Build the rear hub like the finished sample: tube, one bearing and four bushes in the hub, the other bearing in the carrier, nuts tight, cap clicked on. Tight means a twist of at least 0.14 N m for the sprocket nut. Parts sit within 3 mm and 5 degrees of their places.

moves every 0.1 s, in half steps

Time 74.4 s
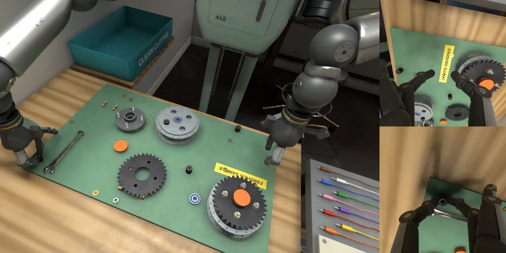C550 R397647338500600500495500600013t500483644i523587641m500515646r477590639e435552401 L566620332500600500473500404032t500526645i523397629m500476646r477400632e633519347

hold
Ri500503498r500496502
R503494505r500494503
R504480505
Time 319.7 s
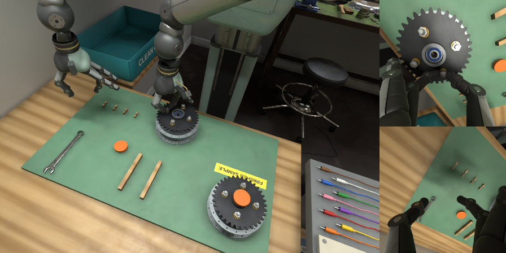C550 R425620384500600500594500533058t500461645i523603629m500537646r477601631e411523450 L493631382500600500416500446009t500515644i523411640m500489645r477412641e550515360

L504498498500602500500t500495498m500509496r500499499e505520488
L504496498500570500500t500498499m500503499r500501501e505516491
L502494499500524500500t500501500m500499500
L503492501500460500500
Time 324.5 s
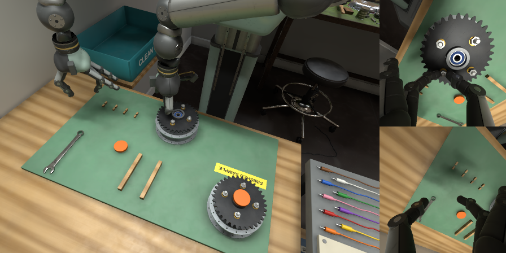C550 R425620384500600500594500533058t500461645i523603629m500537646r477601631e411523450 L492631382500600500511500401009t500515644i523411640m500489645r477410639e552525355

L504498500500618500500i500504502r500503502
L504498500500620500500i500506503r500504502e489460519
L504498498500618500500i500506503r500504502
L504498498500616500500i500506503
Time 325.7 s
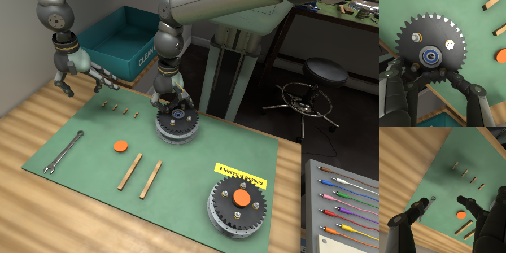C550 R425620384500600500594500533058t500461645i523603629m500537646r477601631e411523450 L493630381500600500418500443012t500516644i523418643m500487645r477415642e552522356

L502500504498380501500
L502500504498380501500
L502500504500382500500t500501500i500494497m500499500r500495497e504534494
L503500501500384500500t500501501i500480486m500498501r500482487e498508501
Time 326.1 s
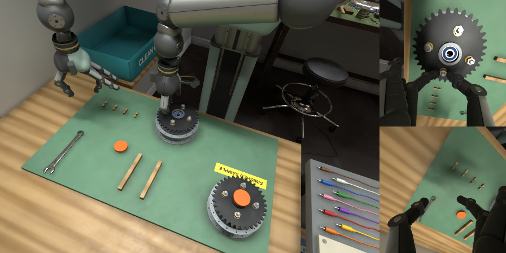C550 R425620384500600500594500533058t500461645i523603629m500537646r477601631e411523450 L493630382500600500493500400013t500517644i523416643m500486645r477414641e554531353

L503502501500388500500t500499500i500482487m500502500r500484489
L501502502500400500500t500495499i500493495m500508498r500495496e494498505
L503504501500432500500t500492497i500505504m500512495r500504503
Lt500492497i500506505m500511495r500506505
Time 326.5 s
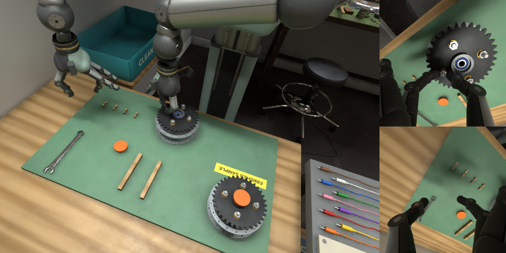C550 R425620384500600500594500533058t500461645i523603629m500537646r477601631e411523450 L492631381500600500558500419009t500515644i523403634m500489645r477403634e554530354

L504500503500536500500i500506505m500510496r500506505e495486504
L505500502500590500500i500505504r500507505
L504498503500616500500r500505503
L503498501500618500500t500493498m500511496r500503502
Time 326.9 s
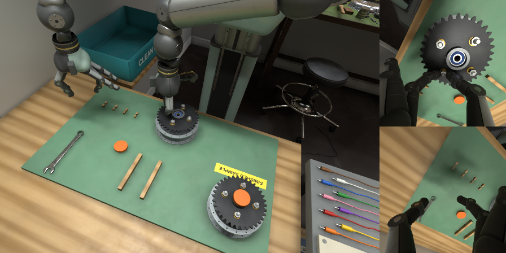C550 R425620384500600500594500533058t500461645i523603629m500537646r477601631e411523450 L492631382500600500510500401009t500515644i523409639m500489645r477411640e552525355

L504500500501618502500r500504502e492462515
L504498500501618502500i500501501r500505503
L504498498500620500500
L504498498500618500500r500504502
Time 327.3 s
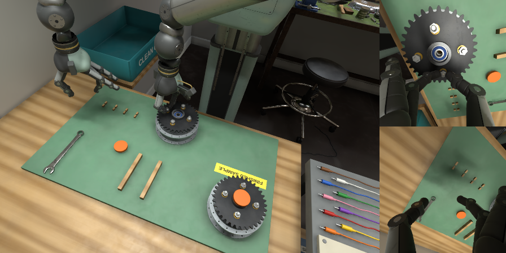C550 R425620384500600500594500533058t500461645i523603629m500537646r477601631e411523450 L493631382500600500430500428009t500515644i523411640m500488645r477415642e551517359

L504498498500616500500e497496504
L504498498500606500500t500495498m500509497e503518492
L502498499500568500500t500498499m500503499r500499499
L503496501500524500500t500501500m500499500r500498499
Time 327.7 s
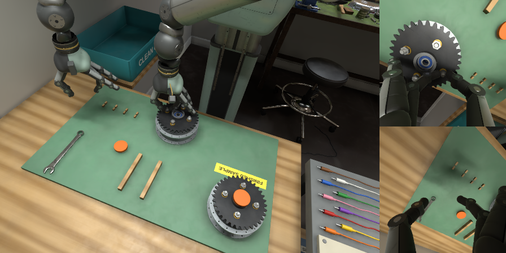C550 R425620384500600500594500533058t500461645i523603629m500537646r477601631e411523450 L493631382500600500400500492009t500515644i523412641m500488645r477418643e551517359

L503494501498460501500
L503494501498408501500t500501500m500499500
L503496501500386500500t500501500m500499500
L501498502500388500500t500502500m500498500
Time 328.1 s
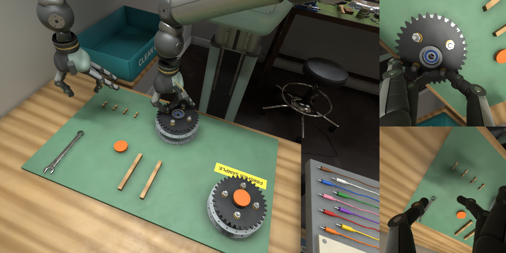C550 R425620384500600500594500533058t500461645i523603629m500537646r477601631e411523450 L493630381500600500418500442012t500516644i523412641m500487646r477416642e553522356

L502498504500432500500t500501500
L502498504
Lt500501500i500494496m500498500r500493496
Lt500502501i500491493r500488492
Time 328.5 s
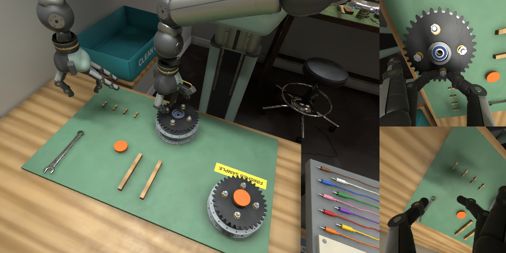C550 R425620384500600500594500533058t500461645i523603629m500537646r477601631e411523450 L493630382500600500439500420014t500517644i523411640m500485646r477414641e553525355

L503498501498492501500i500493495m500498501r500488492
L503500501498450501500i500490492m500498501r500490492
L502500504501406502500t500501500r500493494
L502500504501386502500i500493494
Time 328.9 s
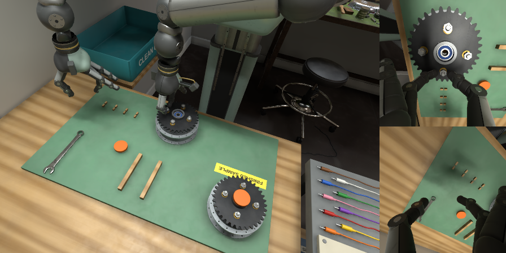C550 R425620384500600500594500533058t500461645i523603629m500537646r477601631e411523450 L493630382500600500471500404018t500519645i523401633m500483647r477402633e554529354

L503500501500384500500t500499500m500501500r500495496e496512502
L502502499500390500500t500497499m500504499e494502505
L501504502500398500500t500499500i500498498m500501500e495494504
L503504501500430500500t500499500m500501500
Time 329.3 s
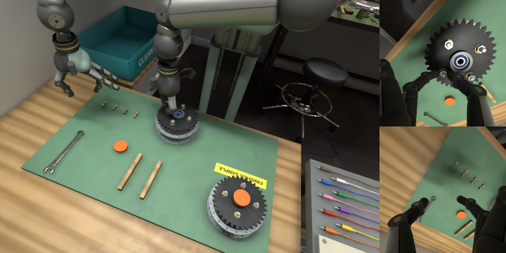C550 R425621384500600500594500533058t500461645i523603629m500537646r477601631e411523450 L492631382500600500550500414015t500517644i523399631m500485646r477399631e554530353

L503500501500474500500t500497500i500499499m500504499r500499499
L506500504500536500500t500494498i500502501m500510496r500502502
L506500504500590500500t500492497i500505504m500513495r500506505e490468512
L504500503500614500500i500507505r500507506
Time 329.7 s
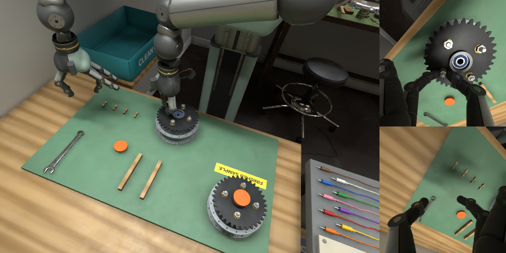C550 R425620384500600500594500533058t500461645i523603629m500537646r477601631e411523450 L492631382500600500532500405009t500515644i523404635m500488645r477401633e553527355

L505500502500618500500t500492497i500505504m500511496r500508506
L504498500500618500500i500503502
L504498500500620500500r500504503
L504498498500616500500i500501500e486464522
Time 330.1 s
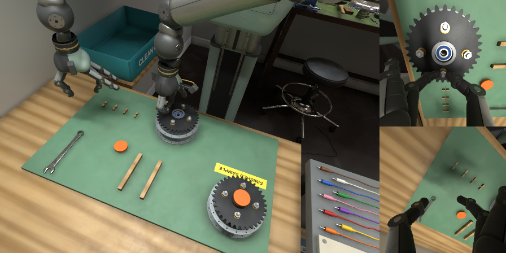C550 R425620384500600500594500533058t500461645i523603629m500537646r477601631e411523450 L493631382500600499446500416009t500515644i523410640m500488645r477411640e551519358

L504498498500616500500i500503501
L504498498500614500500i500504503m500512495e497496504
L504498498500602500500t500495498m500509496e508524485
L504496498500568500500t500498499i500501500m500503499
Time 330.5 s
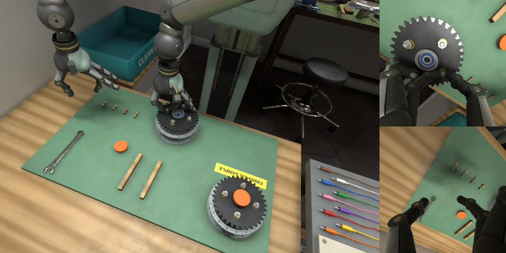C550 R425620384500600500594500533058t500461645i523603629m500537646r477601631e411523450 L493631382500600500402500482009t500514644i523413641m500488645r477411640e551517359

L502494499500524500500t500501500i500498498m500499500
L502494499500462500500i500496497
L503494501500410500500t500501500i500495497m500499500
L502498504500386500500t500502500m500499500
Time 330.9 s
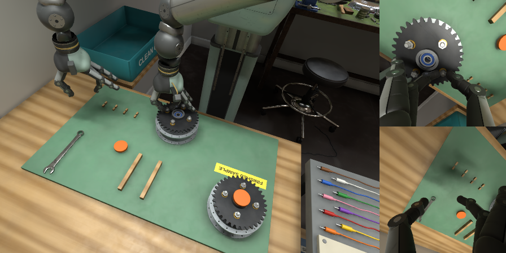C550 R425620384500600500594500533058t500461645i523603629m500537646r477601631e411523450 L493630381500600500407500462011t500515644i523414642m500487645r477411640e552520357

L502498504498380501500i500495497m500498500
L502498504498382501500t500501500i500496497
L502498504500382500500i500496497m500498500r500499499
L502500504500380500500t500501501i500496497m500498501r500494495e502532495
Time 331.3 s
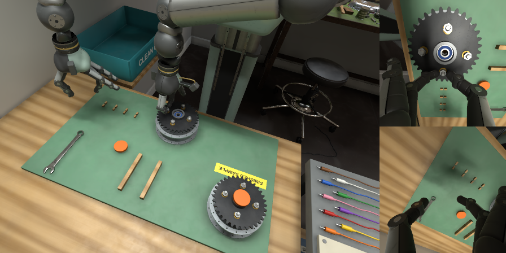C550 R425620384500600500594500533058t500461645i523603629m500537646r477601631e411523450 L493630382500600500472500404014t500517644i523411640m500485646r477411640e554529353

L501502502500386500500i500486489m500499501r500487489e496512502
L501502502500388500500t500499500i500487490m500503499e498504501
L503502501498398501500t500500501i500490491m500501500e498498501
L503502501498432501500t500501500e498496501
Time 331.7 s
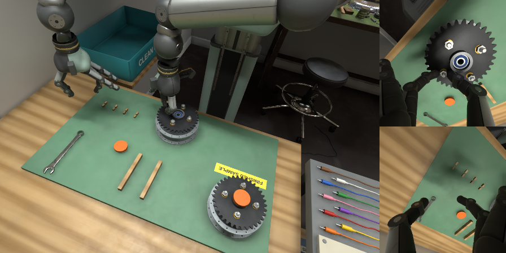C550 R425620384500600500594500533058t500461645i523603629m500537646r477601631e411523450 L492630382500600500550500414014t500517645i523400631m500486646r477403634e554531353

L503502501500474500500t500498499i500499499m500503499r500495495
L505502502500536500500t500494498i500504503m500509497r500498498
L506500504500590500500t500492497i500506505m500513495r500502501
L504498503500614500500i500506505r500504503e489464514
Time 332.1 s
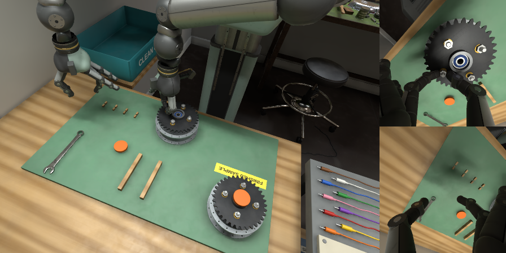C550 R425620384500600500594500533058t500461645i523603629m500537646r477601631e411523450 L492631382500600499533500405009t500515644i523402632m500488645r477405636e553528354

L503500501500620500500t500492498i500506505m500511496r500504503
L504498500500620500500i500507505r500502501
L504498500502618499500i500507504r500501500e489462519
L504498498500618500500t500492497i500507504m500512495
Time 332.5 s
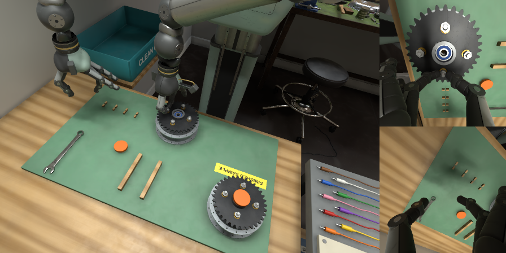C550 R425620384500600500594500533058t500461645i523603629m500537646r477601631e411523450 L493631382500600500446500416008t500514644i523410638m500488645r477413641e551519358

L504498498500614500500i500507504r500498499
L504500500500612500500i500507504e500500500
L504500498500604500500t500495498i500504502m500509496r500497498e505522488
L504498498500570500500t500498499i500499499m500503499r500501500
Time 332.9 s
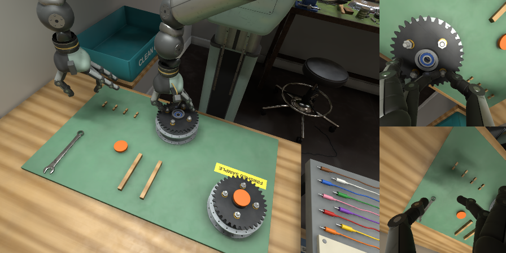C550 R425620384500600500594500533058t500461645i523603629m500537646r477601631e411523450 L493631382500600500402500482008t500514644i523417643m500488645r477412641e551517359

L502494499500524500500t500501500i500495497m500499500r500502501
L502494499500462500500
L503494501500410500500t500501500m500499500
L504498503500386500500t500502500m500499500
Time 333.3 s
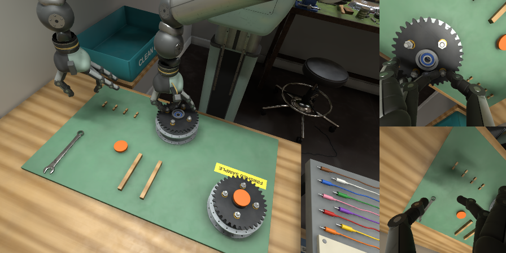C550 R425620384500600500594500533058t500461645i523603629m500537646r477601631e411523450 L493630381500600500407500463011t500515644i523413640m500487646r477418644e552520357

L502498504498380501500t500503500i500498499m500497500r500494497
L502498504498382501500i500496498r500492495
L502498504500382500500i500494496r500490493
L502500504500384500500t500502501i500491494m500498501r500488492e505534491
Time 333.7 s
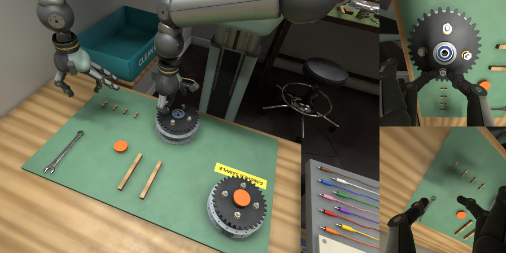C550 R425620384500600500594500533058t500461645i523603629m500537646r477601631e411523450 L493630382500600500470500404016t500518644i523409638m500484646r477411640e554529353

L501502502500382500500t500500501i500488491m500500501r500486489e496510502
L500502500500390500500t500499500i500492494m500502500r500490492
L501502502498400501500t500495498i500501500m500508497r500499499e494500505
L503502501500434500500t500498500i500498498m500502500r500497498
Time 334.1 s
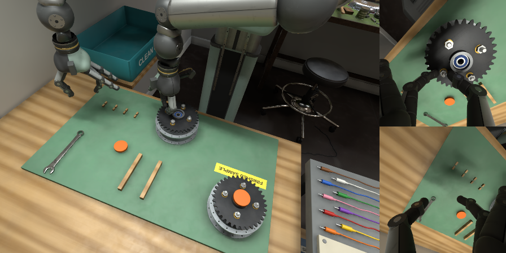C550 R425620384500600500594500533058t500461645i523603629m500537646r477601631e411523450 L492631382500600500550500414013t500517644i523400631m500486646r477400631e554531353

L503500501500474500500t500499500i500498498m500501500r500498498e495492504
L505502502500536500500t500496499i500500501m500505499r500501500
L506500504500590500500t500493498i500506505m500511496r500506505
L504500503500614500500t500493497m500511495r500506505
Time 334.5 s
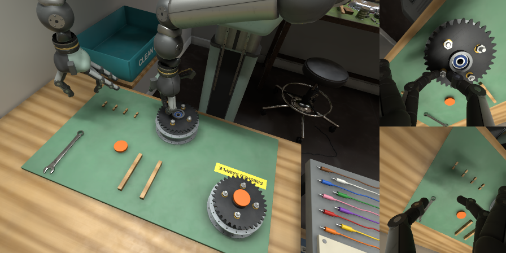C550 R425620384500600500594500533058t500461645i523603629m500537646r477601631e411523450 L493631382500600500532500405009t500515644i523401632m500488645r477401632e553527354

L503500501500618500500t500492497i500506505m500512495r500506505
L504498500500618500500i500507505r500507505e490462516
L504498500500620500500i500507505r500507504
L504498498500620500500i500507504r500507504
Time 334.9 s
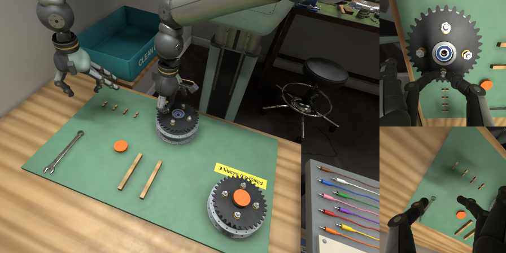C550 R425620384500600500594500533058t500461645i523603629m500537646r477601631e411523450 L493631382500600499447500415008t500514644i523409638m500489645r477409638e551519358

L504498498500616500500i500507504r500507504
L504498498500614500500i500506504r500507504e499494503
L502498499500602500500t500495498m500509496r500504502e505516491
L502498499500570500500t500498499i500499499m500503499r500499499
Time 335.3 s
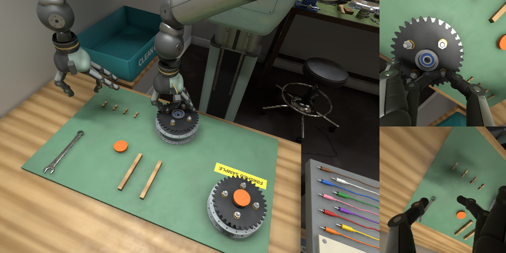C550 R425620384500600500594500533058t500461645i523603629m500537646r477601631e411523450 L493631382500600500402500482008t500514644i523416643m500488645r477417642e551517359

L502494499500524500500t500501500i500497498m500499500r500495497
L503494501500462500500r500496498
L503496501500410500500t500502500m500499500
L502498504500386500500m500499500
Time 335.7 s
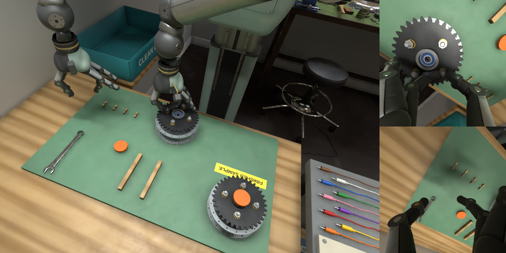C550 R425620384500600500594500533058t500461645i523603629m500537646r477601631e411523450 L493630382500600500408500462010t500515644i523413641m500487645r477413640e552520357

L501498502500390500500m500498500
L502498504500428500500
L504498503498476501500
Lt500501500i500495496m500498500r500495497
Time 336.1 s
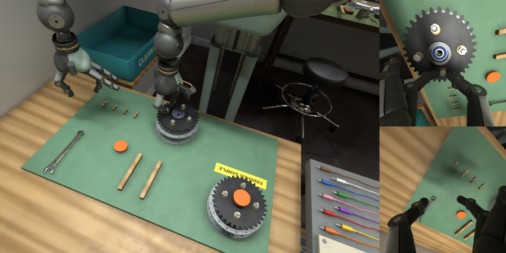C550 R425620384500600500594500533058t500461645i523603629m500537646r477601631e411523450 L493630382500600500440500420013t500516644i523413641m500486645r477413640e553525355

Lt500502501i500490493m500498501r500490493
L502498499500492500500i500488491m500497501r500489492
L501498502500452500500t500502501i500490493r500491493
L502500504501408502500i500494495r500494495
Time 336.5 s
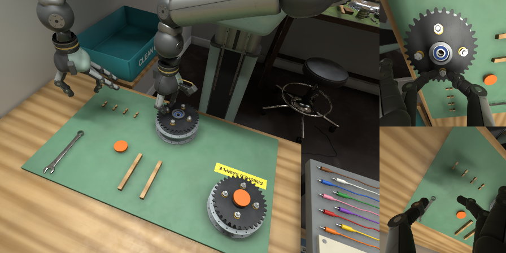C550 R425620384500600500594500533058t500461645i523603629m500537646r477601631e411523450 L493630382500600500452500412017t500518644i523401632m500483646r477402633e553527354

L504502503501386502500r500496497
L503500501500384500500t500499500i500498498m500501500r500497498e496512502
L501502502500386500500t500498500i500499499m500504499r500499500e496502502
L501502502500402500500t500495498i500504503m500508497r500505504e495494504
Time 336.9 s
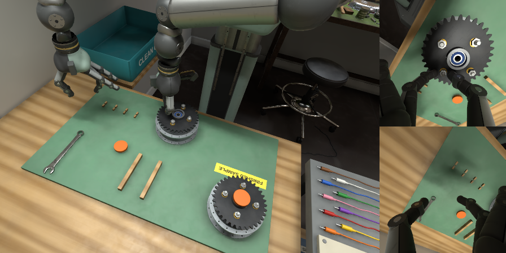C550 R425620384500600500594500533058t500461645i523603629m500537646r477601631e411523450 L493630382500600500535500406016t500518645i523398630m500484646r477397629e554531353

L503504501500434500500t500498500i500499500m500502500r500501500
Lt500499500
L505500502500536500500t500497499i500500501m500503499r500496497e495488504
L506500504500590500500t500494498i500506505m500510496r500499500
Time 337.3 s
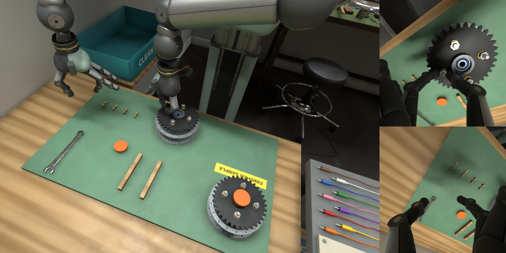C550 R425620384500600500594500533058t500461645i523603629m500537646r477601631e411523450 L492631381500600500551500414011t500515644i523398629m500487646r477402633e554529354

L504500503500616500500t500493497i500506505m500512495r500504503
L504500503500620500500t500492498i500508506r500507505e488462517
L504498500500620500500i500505503r500506505
L504498500500620500500t500493498i500503502r500503502
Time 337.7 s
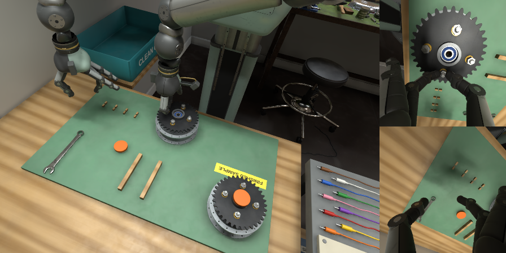C550 R425620384500600500594500533058t500461645i523603629m500537646r477601631e411523450 L493631382500600500466500406008t500514644i523411640m500488645r477410639e552521357

L504500500500616500500t500492497m500511496
L504500498500618500500i500498499r500501500
L504500498500616500500r500503502e495496504
L503498501500602500500t500494498i500498499m500509497e501518493
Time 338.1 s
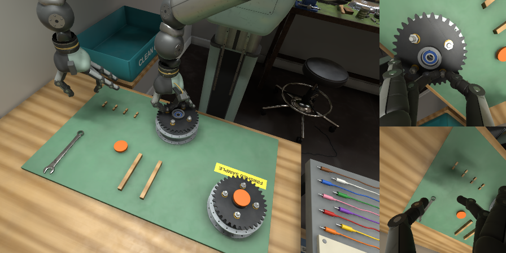C550 R425620384500600500594500533058t500461645i523603629m500537646r477601631e411523450 L493631382500600500406500465008t500514644i523412641m500488645r477411640e550516359

L502498499500568500500t500498499i500501500m500503499r500500501
L503496501500524500500t500501500m500499500r500498499
L504494500500462500500
L503494501500410500500t500501500
